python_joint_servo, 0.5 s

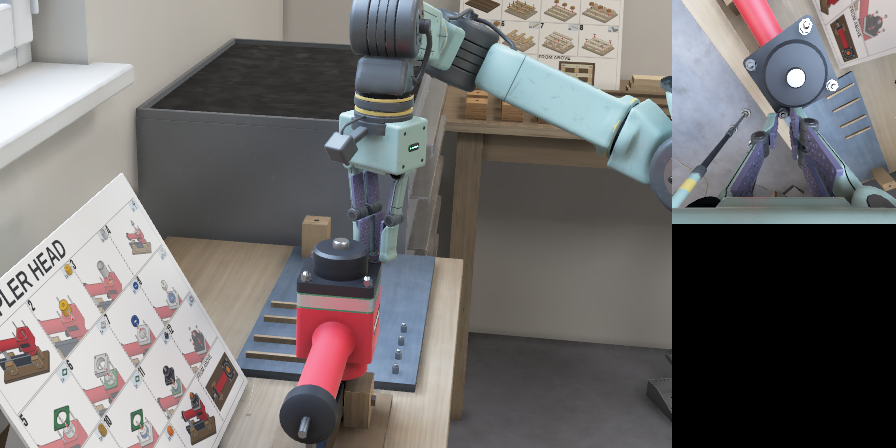R joints 40 106 -72 105 -69 102 27, 660 124 201, 0 0 -100, 69 -73 0, 15. Torso joints 602. Base. Camera 843 1219 628, -11 -93 -34, -99 11 3
arm.servo_j([0.695, 1.855, -1.262, 1.836, -1.205, 1.780, 0.468])
arm.gripper.move(0.015)
torso.move(0.602)
base.move(0.000, 0.000, 0.000)

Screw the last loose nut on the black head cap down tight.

arm.servo_j([0.712, 1.950, -1.327, 1.839, -1.135, 1.688, 1.117])
arm.gripper.move(0.007)
